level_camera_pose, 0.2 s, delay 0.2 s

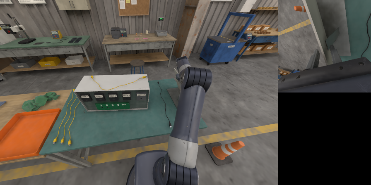R 397 509 627, 43 90 6, -89 43 -14, 33. Base. Head 0 45. Camera 760, 0 70 71, 100 0 0
R599627407543590506411543486033 B500500500 E500500

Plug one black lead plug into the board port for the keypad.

R591617402541591500410541486041 E501500
